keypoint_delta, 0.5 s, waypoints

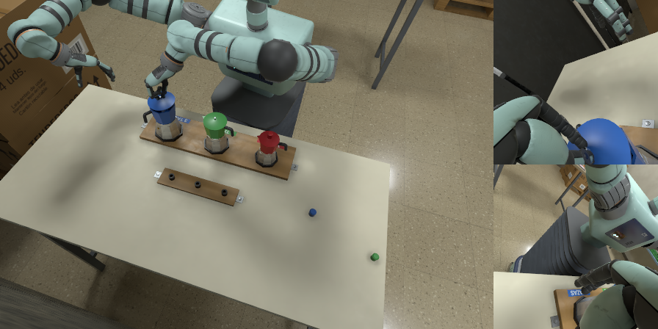R -450 644 728, 0 100 0, 91 0 42, 81, tips 13 -8 104, 18 87 105, 4 87 105. L -241 647 671, -3 100 4, 83 0 55, 0, tips 13 -31 104, 13 -47 105, 5 -37 61. Base. Camera 821, 4 83 55, 100 -4 0

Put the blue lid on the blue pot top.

R501500499499499501498500501t500500500i500501500m500500500 L501513496496499507496499507t500498500i500501500m500500500 B500500500
